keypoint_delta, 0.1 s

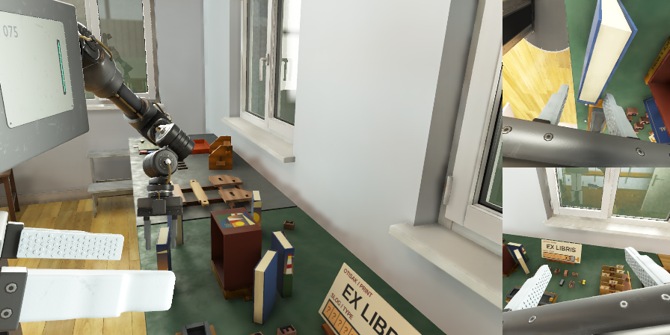R -86 141 223, 83 30 46, 54 -24 -81, 110. L -223 468 834, 6 91 -42, 99 0 15, 52. Camera 611, 1 29 96, 100 -2 0

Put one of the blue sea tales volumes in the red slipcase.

R500500500500500500500500500 L500519494500501501500501501
